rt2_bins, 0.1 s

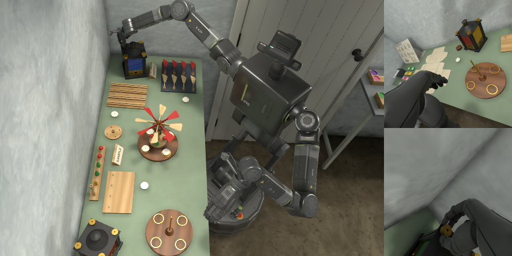R 171 -855 177, 0 0 -100, -30 -95 0, 20, tips 13 29 124, 24 64 125, 6 65 125, -10 40 61, -21 40 55. L 484 202 286, 0 0 -100, -100 0 0, 96, tips 15 12 123, 21 -106 124, 4 -106 125, -13 -107 122, -28 -104 102. Base. Camera 996 431 1521, -45 -37 -81, -73 67 10

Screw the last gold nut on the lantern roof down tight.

0 127 128 128 128 128 156 192 128 127 128 128 128 128 128 129 128 128 128 128 128 128 128 128 128 128 128 128 128 0 128 128 128 128 128 128 128 128 128 128 128 128 128 128 128 128 128 128
